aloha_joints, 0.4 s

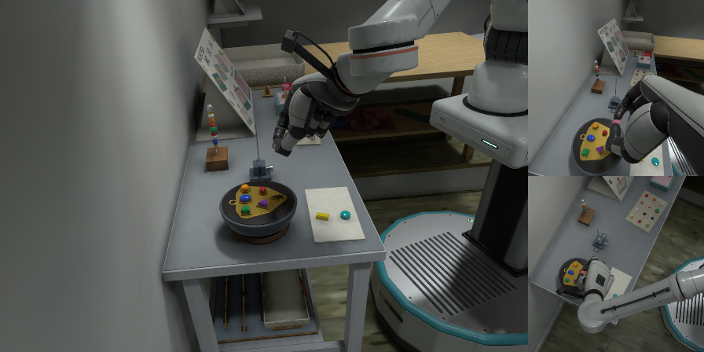R joints -24 38 76 -75 96 133, 738 91 192, 49 -17 -85, -37 -93 -3, 1, tips 25 51 154, 26 81 157, 9 64 89, -14 61 80, -31 60 73. Torso joints 481. Base. Camera 961 698 540, -25 -80 -54, -94 34 -7
[-0.427, 0.669, 1.332, -1.303, 1.673, 2.314, 0.01, 0.025, 0.051, 0.154, 0.026, 0.081, 0.157, 0.009, 0.064, 0.089, -0.014, 0.061, 0.080, -0.031, 0.060, 0.073, 0.481, 0.000, 0.000, 0.000]

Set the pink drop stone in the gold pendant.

[-0.413, 0.985, 0.993, -1.319, 1.958, 2.372, 0.00, 0.025, 0.057, 0.152, 0.026, 0.076, 0.154, 0.009, 0.064, 0.089, -0.015, 0.060, 0.080, -0.031, 0.060, 0.072, 0.481, 0.000, 0.000, 0.000]
